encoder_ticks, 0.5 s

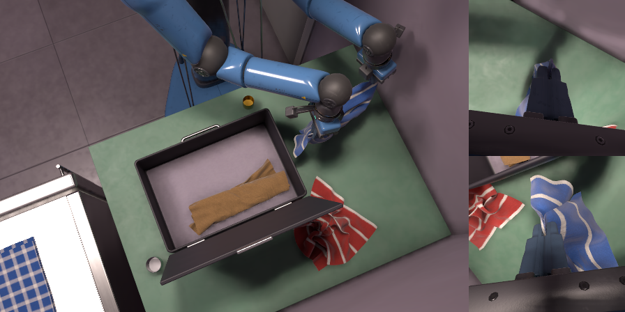R joints -46 23 87 -9 -106 -40, 452 122 198, 14 -6 -99, -98 11 -15, 4. L joints 15 -10 128 -12 -108 -93, 365 336 198, 9 23 -97, 95 27 16, 3. Torso joints 780. Base. Camera 674 -210 1339, -21 8 -97, 37 93 0
1526,2313,3032,1950,837,1592,4,2214,1935,3499,1908,815,995,3,780,0,0,2048

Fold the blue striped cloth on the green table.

1533,2332,3069,1918,795,1540,0,2207,1989,3513,1898,779,933,0,780,0,0,2048
